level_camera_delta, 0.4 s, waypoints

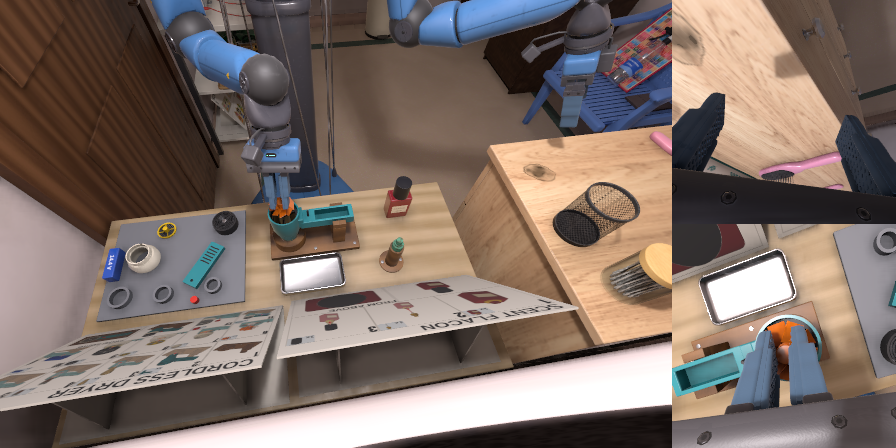R -110 498 350, 1 91 -42, -100 0 0, 14. L 512 416 542, 37 90 -20, 53 -3 85, 94. Base. Camera 1461, 1 86 51, 100 -1 0

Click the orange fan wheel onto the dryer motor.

R500504500500500500486 L500500500 B500500500
